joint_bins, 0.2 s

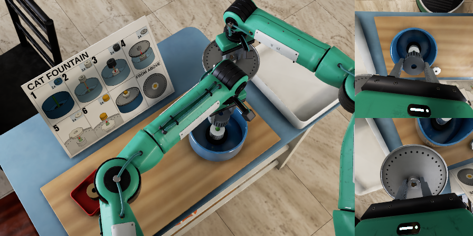R joints 107 36 -110 64 -73 87 -155, 740 -335 969, -1 0 -100, 1 100 0, 33. L joints 99 -12 -90 61 99 -92 74, 578 -206 974, 0 0 -100, 0 100 0, 55. Torso joints 544. Base. Camera 167 135 2045, 39 -19 -90, -44 -90 0

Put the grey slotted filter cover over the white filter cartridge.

128 128 128 128 128 128 128 3 123 128 125 130 124 132 129 104 128 128 128 128
